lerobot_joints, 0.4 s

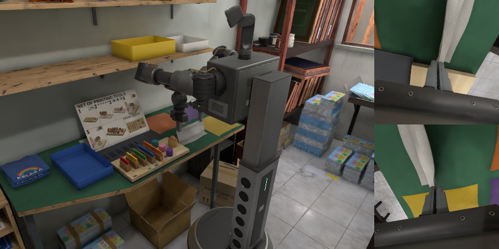R joints 90 13 -120 111 -62 -10 94, 419 -113 93, -1 0 -100, 100 3 -1, 3. L joints 89 10 -118 111 -64 -11 -79, 411 91 93, 0 0 -100, -100 -3 0, 2. Torso joints 821. Base. Camera -699 1100 895, 64 -62 -46, -69 -72 2
{"right_j1.pos": 89.9, "right_j2.pos": 12.5, "right_j3.pos": -119.5, "right_j4.pos": 111.2, "right_j5.pos": -62.3, "right_j6.pos": -10.0, "right_j7.pos": 94.4, "right_grip.pos": 2, "left_j1.pos": 88.7, "left_j2.pos": 9.7, "left_j3.pos": -117.7, "left_j4.pos": 110.9, "left_j5.pos": -64.1, "left_j6.pos": -10.8, "left_j7.pos": -79.4, "left_grip.pos": 2, "t1.pos": 820.9, "forward.pos": 0.0, "left.pos": 0.0, "turn_left.pos": 0.0}

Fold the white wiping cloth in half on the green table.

{"right_j1.pos": 93.7, "right_j2.pos": 13.1, "right_j3.pos": -117.0, "right_j4.pos": 116.4, "right_j5.pos": -64.8, "right_j6.pos": -7.4, "right_j7.pos": 98.8, "right_grip.pos": 3, "left_j1.pos": 92.6, "left_j2.pos": 10.0, "left_j3.pos": -115.3, "left_j4.pos": 116.2, "left_j5.pos": -66.5, "left_j6.pos": -8.0, "left_j7.pos": -74.6, "left_grip.pos": 0, "t1.pos": 821.7, "forward.pos": 0.0, "left.pos": 0.0, "turn_left.pos": 0.0}
